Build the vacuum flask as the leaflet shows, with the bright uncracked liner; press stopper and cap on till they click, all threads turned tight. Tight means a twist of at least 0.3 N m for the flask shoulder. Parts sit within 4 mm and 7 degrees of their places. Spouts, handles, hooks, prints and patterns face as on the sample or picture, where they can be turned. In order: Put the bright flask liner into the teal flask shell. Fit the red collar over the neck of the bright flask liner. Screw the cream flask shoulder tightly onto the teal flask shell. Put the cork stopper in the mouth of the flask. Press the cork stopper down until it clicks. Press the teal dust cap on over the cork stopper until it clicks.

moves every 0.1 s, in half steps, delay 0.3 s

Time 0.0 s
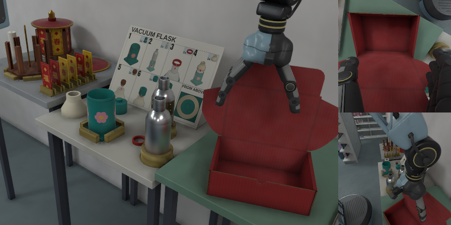C527 R563592456501600500403501526152t500408676i530590678m500590678r470590678e504437404

hold
R487498501t500503500i500497500m500497500r500497500
R472496505t500507500i500493500m500493500r500493500
R446492511500500502500t500510500i500490500m500490500r500490500
R420488517501500502500t500510499i500490499m500490499r500490499
R400486521501500504500t500509499i500490499m500490499r500490499
R392484521t500508500i500490500m500490500r500490500
R391486525501500504500t500507500i500490500m500490500r500490500
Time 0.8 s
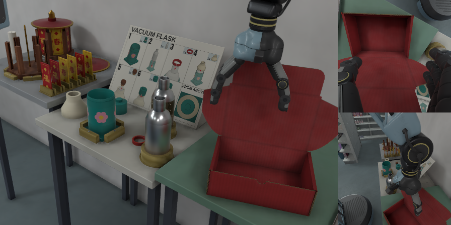C527 R555591457500600500403500526141t500416677i530581679m500581679r470581679e502434405

R389488530501500504500t500507500i500489500m500489500r500489500
R392492537501500506500t500507500i500489500m500489500r500489500
R394498544t500507499i500489500m500489500r500489500
R400504554501500506500t500508499i500488500m500488500r500488500
R407510561t500509500i500488500m500488500r500488500
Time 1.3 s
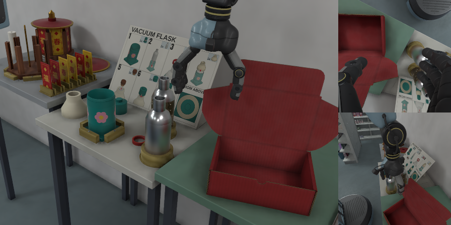C527 R525587465497600501403497526111t500428676i530563678m500563678r470563678e492420414

R419512562501500504500t500509500i500488500m500488500r500488500
R432514559501500504500t500510500i500488500m500488500r500488500
R449514549t500510500i500489500m500489500r500489500
R467510535t500510500i500495500m500495500r500495500
R483506520t500510500i500496500m500496500r500496500
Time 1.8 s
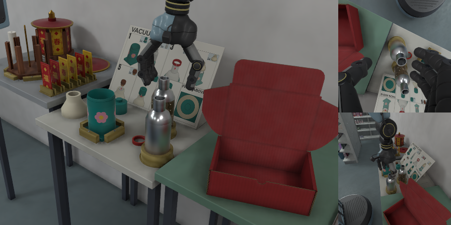C527 R502590480494600502404494526082t500440676i530546678m500546678r470546678e486418428

Rt500511500
Rt500502500i500499500m500499500r500499500
Rt500508499i500495499m500495499r500495499
Rt500502500i500499500m500499500r500499500
Rt500505500
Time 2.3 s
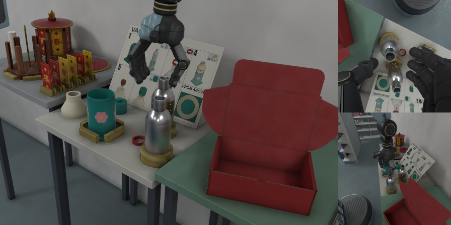C527 R498591485493600502404493526062t500453676i530539678m500539678r470539678e485419433

R501510502t500506499i500499500m500499500r500499500
R507524506t500514498i500494499m500494499r500494499
R510540511t500502500i500501500m500501500r500501500
R516552512
R512554509t500495501
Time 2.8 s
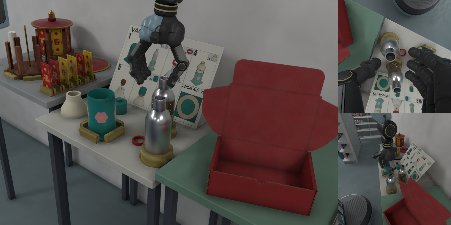C527 R498593485493600502404493526051t500461675i530536678m500536678r470536678e486421434

R509548506500500500500
R501540504
R500538500t500500501
R500536500t500504500i500496500m500496500r500496500
R500532498t500507500i500493500m500493500r500493500
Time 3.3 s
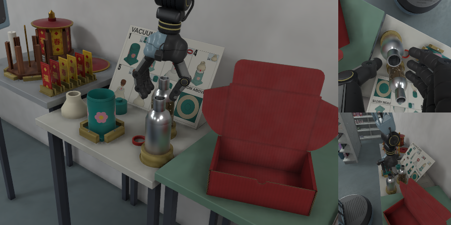C527 R501606487492600502404492526055t500460676i530538678m500538678r470538678e492432440

R500520500t500510500i500490500m500490500r500490500
Rt500512500i500489500m500489500r500489500
Rt500512500i500488500m500488500r500488500
Rt500512500i500488500m500488500r500488500
R500500500t500504498i500500499m500498499r500500499
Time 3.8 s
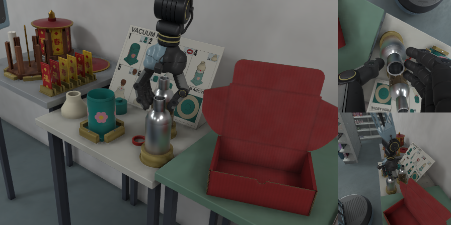C527 R501612487492600502404492526037t500468676i530529678m500529678r470529678e493437443

Rt500512495i500499498m500493497r500499498
Rt500519491i500497497m500488495r500497497
Rt500519492i500494498m500486495r500494498
Rt500519492i500492498m500481494r500492498
Rt500517494i500495499m500479494r500495499
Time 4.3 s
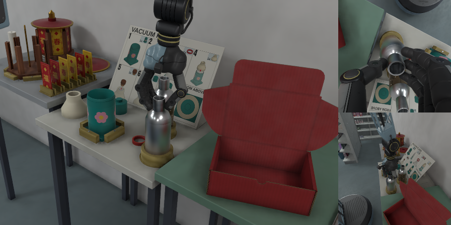C527 R501612487493600502404492526031t500475675i530520676m500529679r470520676e493437443

Ri500496499m500477493r500496499
hold
Rt500517494i500498500m500476493r500498500
R500496500
hold
hold
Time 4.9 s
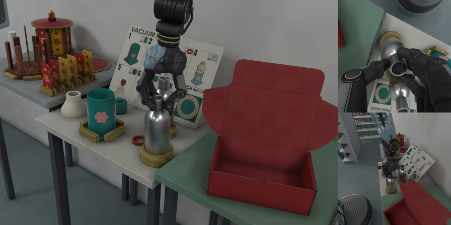C527 R501612487492600502404492526030t500478674i530512674m500531679r470512674e493437443

Ri500499500m500474493r500499500
hold
R500494500
R500480500
R500462500
R500446500
R498432501
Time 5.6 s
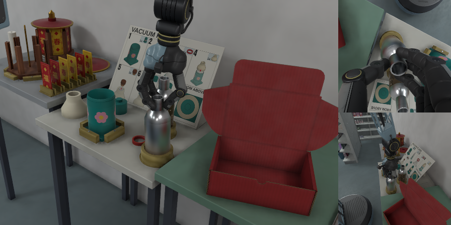C527 R501611487492600502404492526030t500478675i530511674m500531679r470511674e493435442

R493416504
R483404510t500518494i500499500m500473492r500499500
R466402520
R451408531
R436422542t500518493i500499500m500471491r500499500
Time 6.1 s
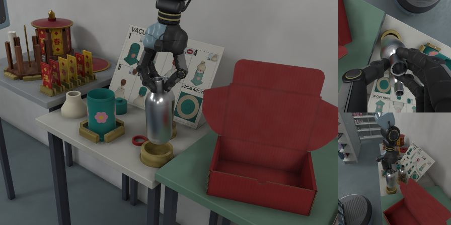C527 R500595488493600502404493526030t500478675i530511674m500531680r470511674e489425437

R426438550
R416456556
R413468559
R409476560
R409482560
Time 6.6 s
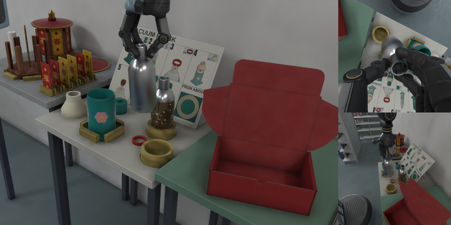C527 R483574499493600502404493526029t500479675i530510674m500532680r470510674e473408437

R409486560
R411486558
R420488550
R434490541
R454492530
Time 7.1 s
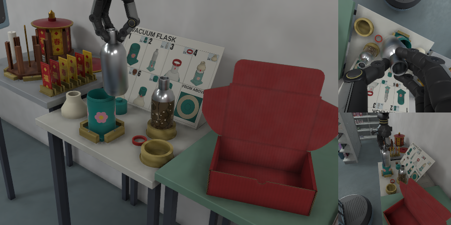C527 R460570514493600502404493526029t500479675i530510674m500532680r470510674e460405449

R470494519
R485496509
Ri500499500m500470490r500499500
hold
hold
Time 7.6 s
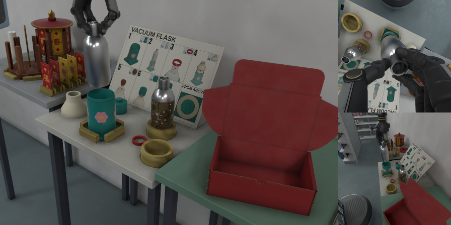C527 R449568522493600502404493526029t500479675i530510674m500532680r470510674e454404455

hold
hold
R500500500
hold
hold
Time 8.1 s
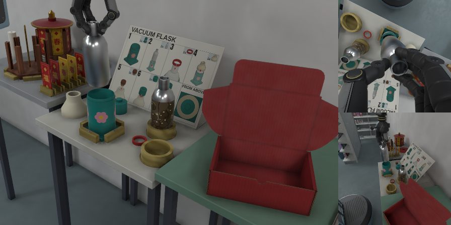C527 R449568522493600502404492526029t500479675i530509674m500532680r470509674e455404454

Rt500517494
hold
hold
R504506499500500502500
R512516501501500504500t500518493i500499500m500469489r500499500
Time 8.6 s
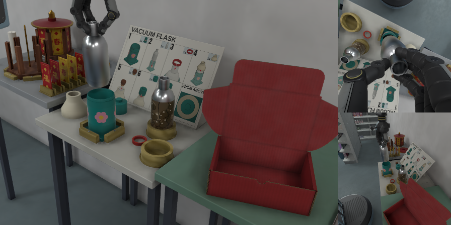C527 R449569522493600502404492526030t500479676i530509674m500531680r470509674e455404455

R518524500501500506500
R520526501500500508500
R515526499501500506500
R508528500
R504526501
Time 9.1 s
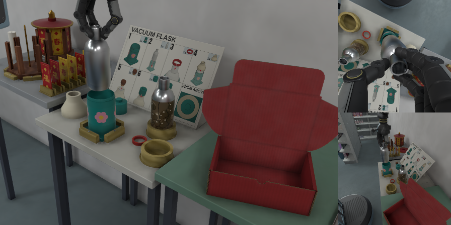C527 R452573522489599502404489526029t500478676i530508674m500531680r470508674e461409455

R500526500
R500534500
R500548500
R502560500
R502566500
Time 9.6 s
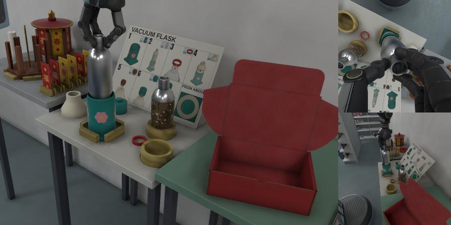C527 R453581522487599502404487526029t500478676i530508674m500531680r470508674e465414458

R500568498
R500570498
R502564499
R502556499500500500500
R502540500
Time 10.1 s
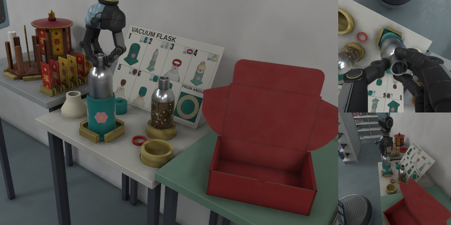C527 R453598522487599502404487526029t500478676i530508674m500531680r470508674e468426468

R500528498
R500518500
R498514500
R500510500
hold
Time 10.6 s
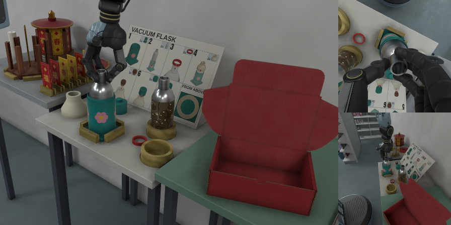C527 R454609522487599502404487526029t500478676i530508674m500531680r470508674e469434474

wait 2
Rt500512496m500477493
R500500500t500504499m500493499
Rt500499500m500501500
Ri500501500r500501500
Rt500499500i500502500r500502500
Rt500499500m500500499
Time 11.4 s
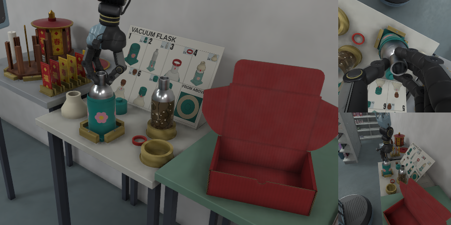C527 R454610522487599502404487526033t500477676i530508674m500534680r470508674e469435474

Rt500496499i500504500m500502499r500504500
R500498500t500498500i500503501m500500499r500503501
R500484500t500495500i500507502m500503500r500507502
R502462499500500498500t500494500i500515502m500504499r500515502
R512436495501500494500t500491500i500518502m500506499r500518502
R523422489501502494500t500489500i500519502m500507499r500519502
R551436478499502494500t500488500i500516502m500509500r500516502
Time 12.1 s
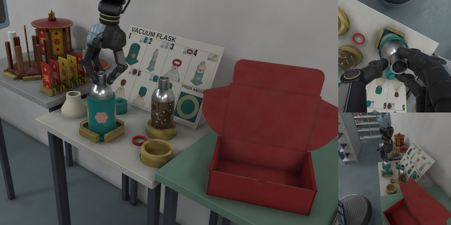C527 R454606522487599502404487526041t500472676i530517676m500537679r470517676e469432473

R578466466499502494500t500489500i500513501m500508500r500513501
R592510461500502492500t500493500m500505500
R590542462502502492500m500501500
R574570469502500492500m500499500
R560586474500502492500m500497500
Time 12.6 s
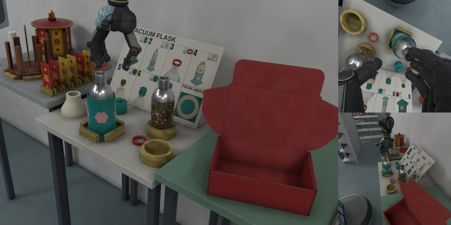C527 R468595515494600503404493527066t500458676i530540678m500547678r470540678e469422463

R544600482
R530606487m500497500
R521610491m500497500
R516608494m500497500
R509596496
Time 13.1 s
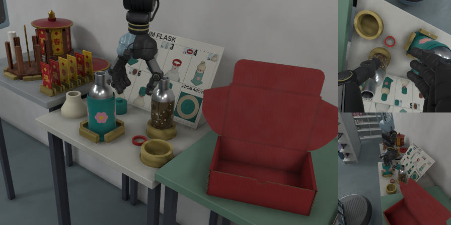C527 R483617510498600503404497528065t500457676i530541678m500545678r470541678e477439469

R503582497
R500558500
R500540500
R500518500
hold
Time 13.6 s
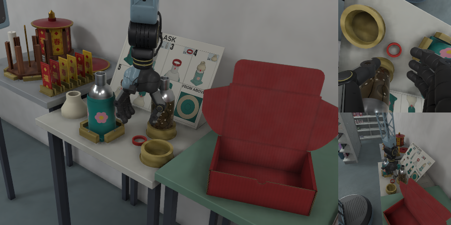C527 R485640508498600503404497528062t500457676i530541678m500542678r470541678e480458478

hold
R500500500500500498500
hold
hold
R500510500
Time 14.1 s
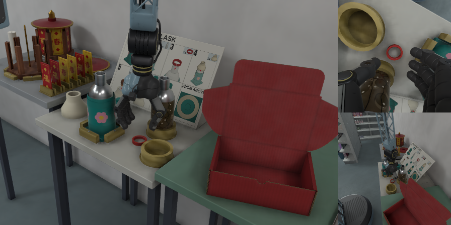C527 R485642508499600504404498528062t500457676i530541678m500542678r470541678e480461479

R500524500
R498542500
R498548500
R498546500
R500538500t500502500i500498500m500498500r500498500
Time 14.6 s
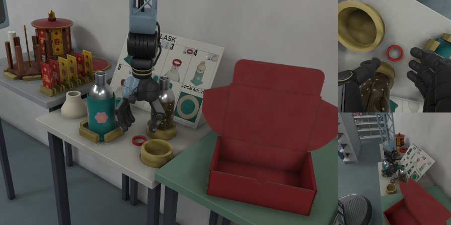C527 R485647509499600504404498528062t500457676i530541678m500542678r470541678e479465482

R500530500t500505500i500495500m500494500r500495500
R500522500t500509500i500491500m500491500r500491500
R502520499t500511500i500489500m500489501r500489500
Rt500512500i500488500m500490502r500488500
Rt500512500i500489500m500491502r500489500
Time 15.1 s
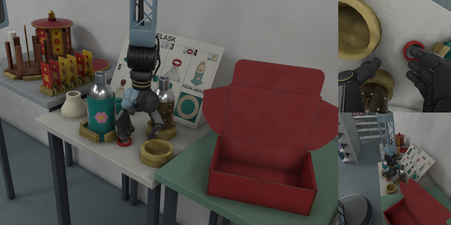C527 R485654509498600504404497528054t500460676i530537678m500538677r470537678e480472483

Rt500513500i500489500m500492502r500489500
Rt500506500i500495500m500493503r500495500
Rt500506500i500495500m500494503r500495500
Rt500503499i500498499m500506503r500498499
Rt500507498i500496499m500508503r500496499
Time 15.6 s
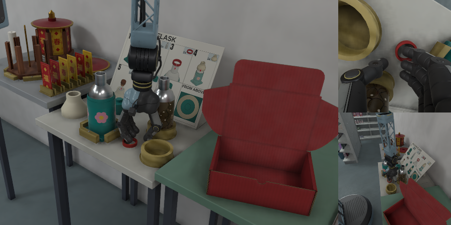C527 R485655509498600504404497528019t500477676i530521678m500520675r470521678e481473482

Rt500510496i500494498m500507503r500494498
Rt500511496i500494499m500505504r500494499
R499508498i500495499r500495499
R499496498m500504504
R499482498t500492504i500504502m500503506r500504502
